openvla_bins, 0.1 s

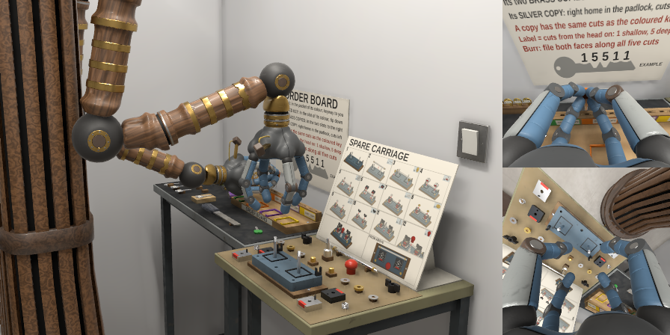R 58 78 1488, 0 97 23, -38 -21 90, 78, tips 0 -49 179, 49 0 179, 0 48 179, -48 0 179. L 69 22 2047, 88 -1 47, 41 -51 -76, 9, tips 0 12 178, 16 0 178, 0 -17 178, -16 0 178. Base. Camera 598, 0 -97 -23

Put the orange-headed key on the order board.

128 128 128 128 128 128 102 128 128 128 128 128 128 128 128 128 128 128 128 128 132 129 128 128 128 0 128 128 128 128 128 128 128 128 128 128 128 128 128 128 128
